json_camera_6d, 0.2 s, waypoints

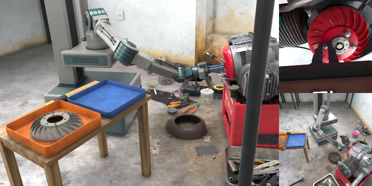R 437 -136 1578, 97 -16 -20, 10 -47 87, 12. Base. Camera 952, -6 -91 -42
{"arm": {"position": [0.437, -0.136, 1.578], "rotation": [0.241, 0.866, 0.439, 0.104, -0.473, 0.875], "gripper": 0.012}, "base": [0.000, 0.000, 0.000]}

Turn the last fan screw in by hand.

{"arm": {"position": [0.437, -0.137, 1.576], "rotation": [0.246, 0.867, 0.433, 0.105, -0.467, 0.878], "gripper": 0.027}, "base": [0.000, 0.000, 0.000]}
